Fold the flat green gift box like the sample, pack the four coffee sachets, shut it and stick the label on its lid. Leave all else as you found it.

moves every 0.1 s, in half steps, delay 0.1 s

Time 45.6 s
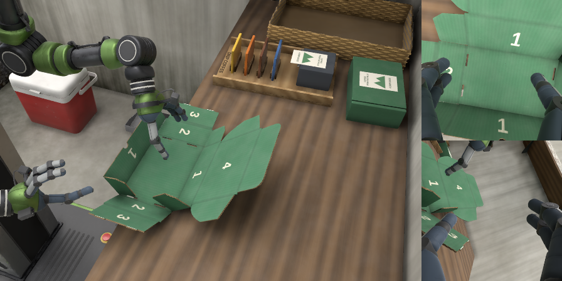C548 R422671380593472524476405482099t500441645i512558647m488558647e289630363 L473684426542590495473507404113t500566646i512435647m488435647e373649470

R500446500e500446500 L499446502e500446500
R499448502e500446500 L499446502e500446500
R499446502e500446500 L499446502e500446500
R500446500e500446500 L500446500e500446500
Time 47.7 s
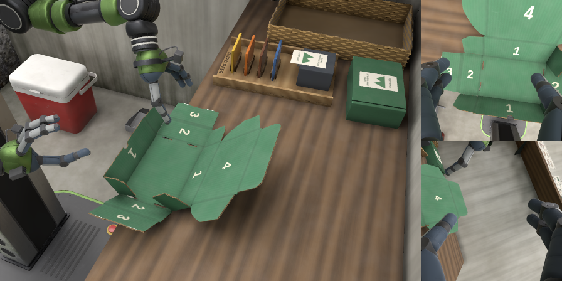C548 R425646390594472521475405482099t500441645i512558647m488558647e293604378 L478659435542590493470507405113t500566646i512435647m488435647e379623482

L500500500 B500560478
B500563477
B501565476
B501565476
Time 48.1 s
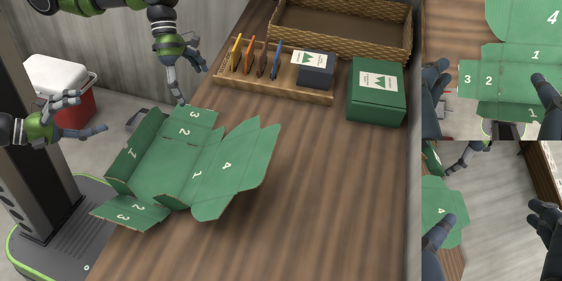C548 R432646412595472514474405484099t500441645i512558647m488558647e301604414 L489659452542590490463507407113t500566646i512435647m488435647e396623510

B500563477
R500500500 B500560478
B500555480
B500549482
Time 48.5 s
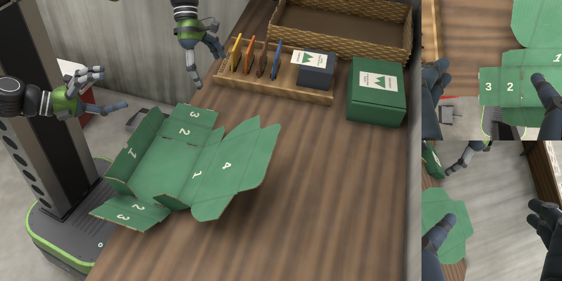C548 R441646431596472507473405486099t500441645i512558647m488558647e309604441 L500659468541590487457507410113t500566646i512435647m488435647e410623531

B500541485
B500533488
B500523492
B500514495
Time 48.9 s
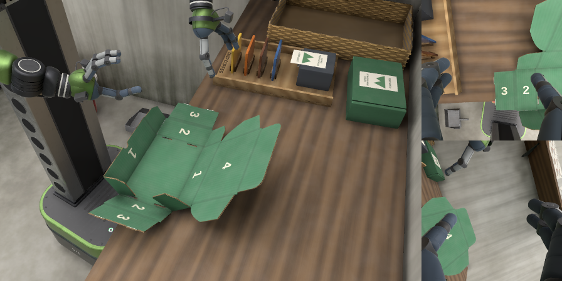C548 R447646442596472504473405487099t500441645i512558647m488558647e314604454 L507659477540590485453506412113t500566646i512435647m488435647e418623541

hold
hold
hold
hold
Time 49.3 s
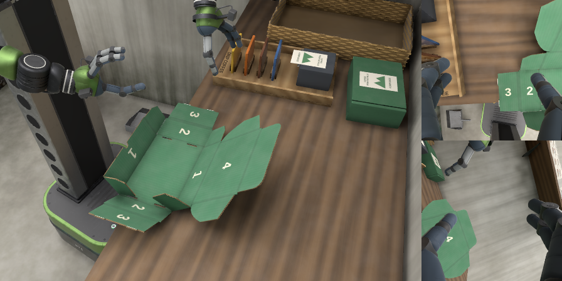C548 R448646444596472503473405487099t500441645i512558647m488558647e316604458 L508659478540590485452507412113t500566646i512435647m488435647e420623543

hold
hold
hold
hold
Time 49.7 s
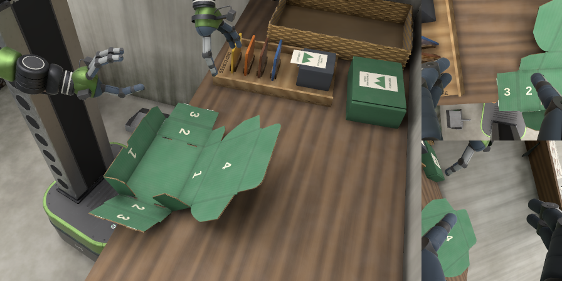C548 R448646444596472503473405487099t500441645i512558647m488558647e315604458 L508659478540590485453507412113t500566646i512435647m488435647e420623543

hold
hold
R505528482519506508500t500502500i500499500m500499500 L498522492496514499500i500501500m500501500
R514556466538514519500t500508501i500494501m500494501 L498544484488530499500t500494501i500506501m500506501
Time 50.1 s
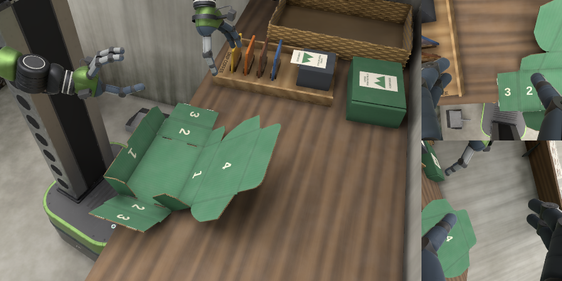C548 R448646444596472503473405487099t500441645i512558647m488558647e315604458 L508659478540590485453507412113t500566646i512435647m488435647e420623543

R522576452553520526500t500504500i500497500m500497500 L500562478484542499500t500498500i500503500m500503500
R525582449556522531500t500505500i500495500m500495500 L501566477482546498500t500496500i500505500m500505500
R525582449556522531500t500504500i500496500m500496500 L500566476482546498500t500497499i500504499m500504499
R523582448558522532500t500505500i500496500m500496500 L497566476482544498500i500504500m500504500
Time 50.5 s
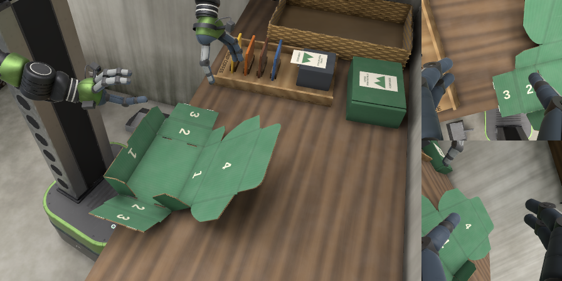C548 R451657437598485488482408466090t500446645i512554647m488554647e321608461 L508668475536588471436501423106t500562646i512439647m488439647e422623542

R525580449555524533500t500505500i500495500m500496500 L497566476479544498500t500496500i500505500m500505500
R525576449555526533500t500505500i500496500m500496500 L497566476479544498500t500495500i500505500m500505500
R525574452554526534500t500505500i500496500m500496500 L497566476479544498500t500495500i500505500m500505500
R527572453554526534500t500505500i500495500m500492500 L494564477481544497500t500496500i500505500m500505500
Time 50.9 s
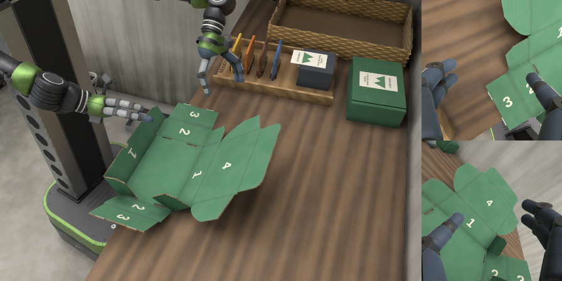C548 R455671428596509474491421439080t500452645i512549647m488549647e330612462 L508679470527584453418494443096t500558646i512445647m488445647e428623539

R529570454553526536500t500505500m500496500 L494564477481544497500t500495500i500505500m500505500
R527570456553526536500t500505500i500495500m500496500 L494562477481544497500t500495500i500505500m500505500
R527568456552526538500t500505500i500495500m500495500 L493562478481544497500t500495500i500505500m500505500
R527566456551528539500t500504500i500495500 L493560478481544497500t500495500i500505500m500505500
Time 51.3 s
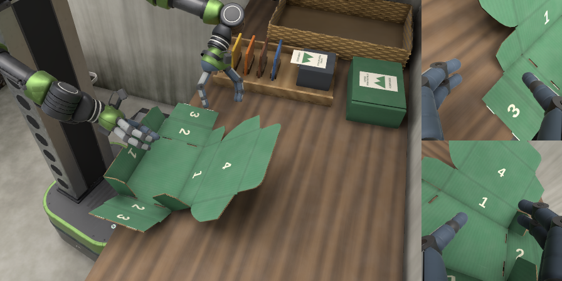C548 R461686419585541467494446416068t500458645i512543647m488543647e344618459 L507692465513576436405491470083t500551646i512451647m488451647e442622534

R527562456551528539500i500495500m500495500 L490560479481544497500t500495500i500505500m500505500
R526560457551528539500t500505500 L487556479481546497500t500495500
R526558457550528541500t500512498i500492499m500492499 L482548480481544497500t500494500i500505500m500505500
R526554462546526539500t500503500i500497500m500497500 L480538484482542495500t500487499i500511500m500511500
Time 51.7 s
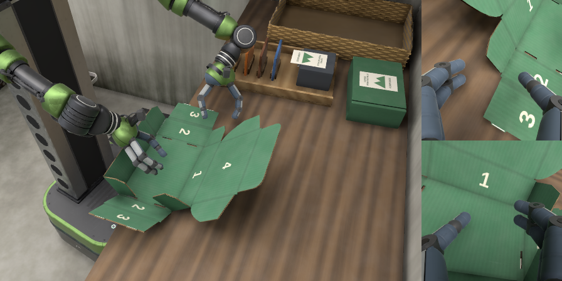C548 R465698412568567471489471405058t500463646i512538647m488538647e359622452 L505702461496568426400491497072t500545646i512456647m488456647e459617527

R518536473533518527500t500497500i500500499m500500499 L483524489488530497500t500499500i500501500m500501500
R507518486i500502500m500503500 L489510495t500503500i500498500m500498500
Rm500502500 Li500495500m500495500
Lt500503500
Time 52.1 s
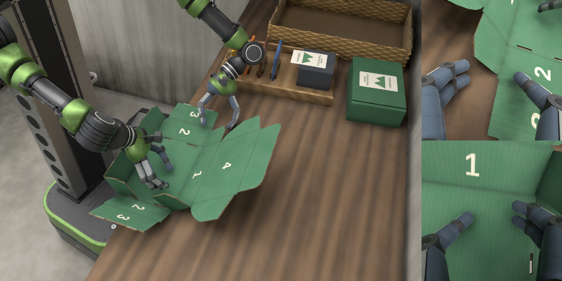C548 R468704407554581479483486403056t500463645i512536646m488536646e368623447 L503706459485562423401493513066t500542646i512459647m488459647e470612522

R498498503500500500500
R499498502
hold
R500506500 L498498489
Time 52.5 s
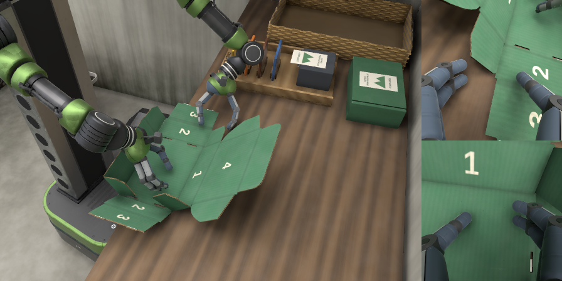C548 R468704408554581479483486403057t500463645i512536646m488537646e368623446 L502706459485563423401493514069t500544645i512458647m488458647e470612522

R497520501 L494498469
R496530502 L488496458
R496532502 L479496459
R496526499 L466492475499500497500
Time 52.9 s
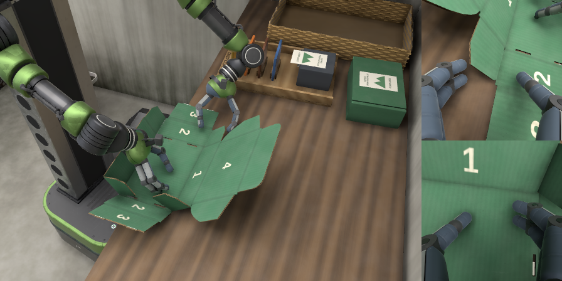C548 R468707408555581479483486402056t500463645i512536646m488537646e369623446 L502706454485563424401493513069t500544645i512458647m488458647e471611519

Rt500498501 L455480491498500496500
L444468501497500493500
Rt500497502 L430460496496500492500
Rt500496502 L420460482497500491500
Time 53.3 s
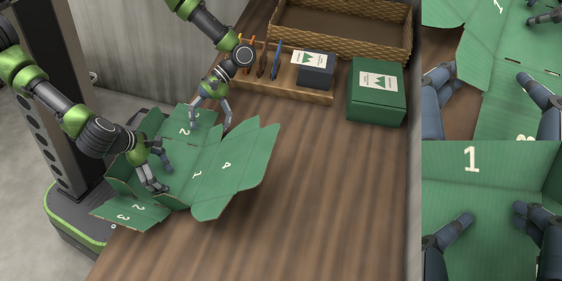C548 R468707408556581481483489402055t500464644i512536646m488537646e370623445 L494702452487563423401496514070t500544645i512456647m488458647e454619525

R496522499494500506500 L419466462496500492500
Rt500495502 L428480439i500502500
Rt500495503 L442494418
L463506412i500504500
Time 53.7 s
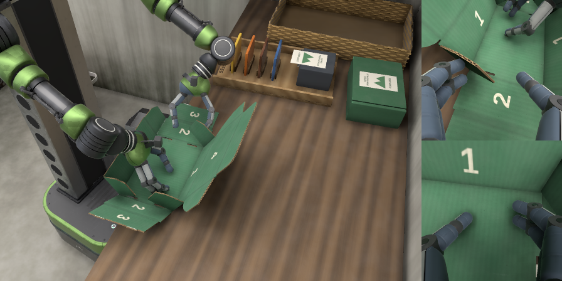C548 R468707408556581481483489402056t500464644i512536646m488537646e370623445 L482698448489562422401500513071t500544645i512455647m488458647e443622529

Rt500494503 L483516418
L500524432500500500500
L508532445
Rt500493501 L509518472
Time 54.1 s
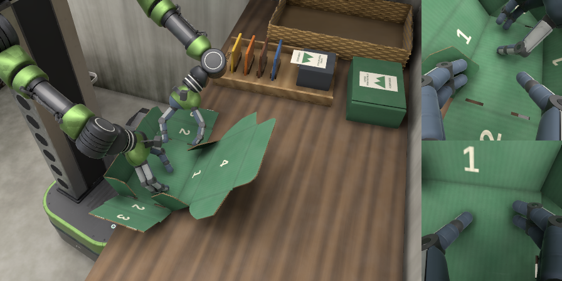C548 R468707408556581481483489402056t500464646i512536646m488537646e370623445 L478700433489562422401500513069t500544645i512458647m488458647e448620521

L506490509i500499500m500499500
L509468544t500499500m500500501
Rt500493502 L517464572m500500501
Rt500493502 L532470589500496500500t500498500i500502500m500502500
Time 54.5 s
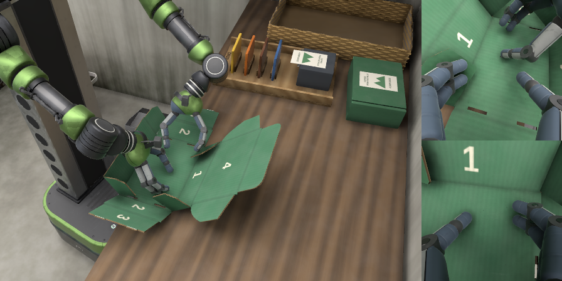C548 R468707407556581482483489402057t500463645i512536646m488537646e370623445 L479699434490562422401500513069t500544645i512458647m488458647e445621525

L545480598500494500500t500489499i500509499m500509499
L538490605500492500500t500481497i500515498m500515498
Rt500492501 L511500609500492500500t500472493i500522496m500522496
L475510611498492499500t500499501i500501501m500502500
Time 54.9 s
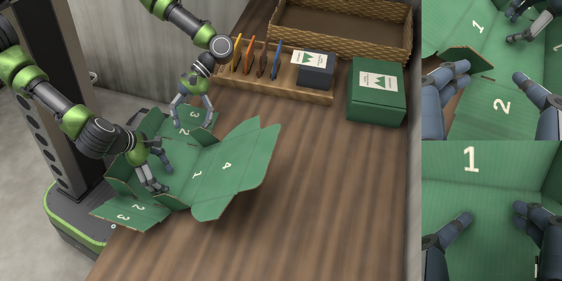C548 R468707408556581481483489402056t500463646i512536646m488537646e370623445 L485695449492562422401500511052t500534645i512465646m488465646e442622531

Rt500491501 L448516609499492497500i500496502m500496501
L432520597499492494500t500511504i500494502m500494502
L426526578499492494500
L425532553499490494500
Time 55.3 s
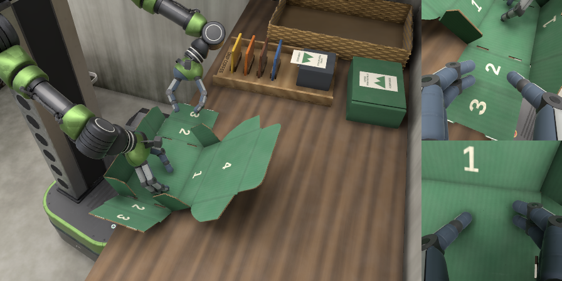C548 R468707407556581481483489402057t500463645i512536646m488537646e370623445 L478697468496561421400502506045t500531645i512469646m488469646e428623539

Rt500491502 L427538530498490496500
L440534500498492496500
L459526468
L491510448
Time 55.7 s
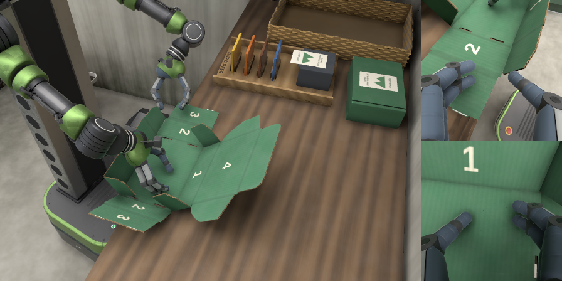C548 R468707407556581481483489402057t500463646i512536646m488537646e370623445 L466703475502560420400505501044t500530645i512469646m488469647e415622543

Rt500488501 L525498442500498500500t500504501
L549488439
Rt500483501 L554482430t500506501
Rt500482501 L547482423t500501500
